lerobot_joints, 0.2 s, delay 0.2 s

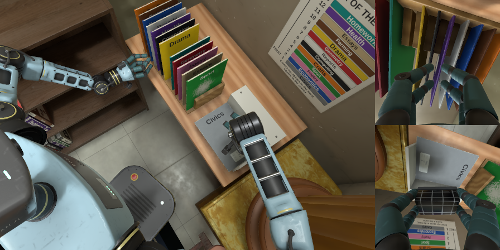R joints 120 49 -125 110 -94 62 151, 537 -201 1009, 34 -1 -94, 2 100 0, 68, tips 19 -42 131, 19 42 132, -19 42 132, -19 -42 132. L joints 47 66 -97 96 -81 -46 76, 567 292 889, 96 -28 -4, 26 93 -24, 13, tips 19 14 131, 19 -14 131, -19 -14 131, -19 14 131. Torso joints 725. Base. Camera 239 -181 1724, 25 18 -95, 65 -76 3
{"right_j1.pos": 120.4, "right_j2.pos": 49.2, "right_j3.pos": -125.3, "right_j4.pos": 110.3, "right_j5.pos": -93.8, "right_j6.pos": 61.5, "right_j7.pos": 151.2, "right_grip.pos": 61, "right_thumb_x.pos": 18.6, "right_thumb_y.pos": -42.0, "right_thumb_z.pos": 131.1, "right_index_x.pos": 18.6, "right_index_y.pos": 42.1, "right_index_z.pos": 131.9, "right_middle_x.pos": -18.6, "right_middle_y.pos": 41.6, "right_middle_z.pos": 132.1, "right_ring_x.pos": -18.6, "right_ring_y.pos": -42.1, "right_ring_z.pos": 132.0, "left_j1.pos": 47.1, "left_j2.pos": 65.8, "left_j3.pos": -96.8, "left_j4.pos": 96.3, "left_j5.pos": -80.6, "left_j6.pos": -46.5, "left_j7.pos": 76.1, "left_grip.pos": 11, "left_thumb_x.pos": 18.6, "left_thumb_y.pos": 14.4, "left_thumb_z.pos": 131.4, "left_index_x.pos": 18.6, "left_index_y.pos": -14.4, "left_index_z.pos": 131.2, "left_middle_x.pos": -18.6, "left_middle_y.pos": -14.1, "left_middle_z.pos": 130.9, "left_ring_x.pos": -18.6, "left_ring_y.pos": 14.4, "left_ring_z.pos": 130.8, "t1.pos": 725.4, "forward.pos": 0.0, "left.pos": 0.0, "turn_left.pos": 0.0}

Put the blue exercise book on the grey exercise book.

{"right_j1.pos": 120.5, "right_j2.pos": 49.2, "right_j3.pos": -125.3, "right_j4.pos": 110.3, "right_j5.pos": -93.8, "right_j6.pos": 61.6, "right_j7.pos": 151.2, "right_grip.pos": 48, "right_thumb_x.pos": 18.6, "right_thumb_y.pos": -22.9, "right_thumb_z.pos": 129.1, "right_index_x.pos": 18.6, "right_index_y.pos": 10.0, "right_index_z.pos": 126.0, "right_middle_x.pos": -18.6, "right_middle_y.pos": 9.5, "right_middle_z.pos": 126.2, "right_ring_x.pos": -18.6, "right_ring_y.pos": -9.9, "right_ring_z.pos": 126.3, "left_j1.pos": 49.5, "left_j2.pos": 66.0, "left_j3.pos": -96.9, "left_j4.pos": 85.1, "left_j5.pos": -91.8, "left_j6.pos": -46.3, "left_j7.pos": 81.6, "left_grip.pos": 11, "left_thumb_x.pos": 18.6, "left_thumb_y.pos": 14.3, "left_thumb_z.pos": 130.5, "left_index_x.pos": 18.6, "left_index_y.pos": -14.6, "left_index_z.pos": 130.6, "left_middle_x.pos": -18.6, "left_middle_y.pos": -14.2, "left_middle_z.pos": 130.9, "left_ring_x.pos": -18.6, "left_ring_y.pos": 14.7, "left_ring_z.pos": 130.9, "t1.pos": 725.4, "forward.pos": 0.0, "left.pos": 0.0, "turn_left.pos": 0.0}
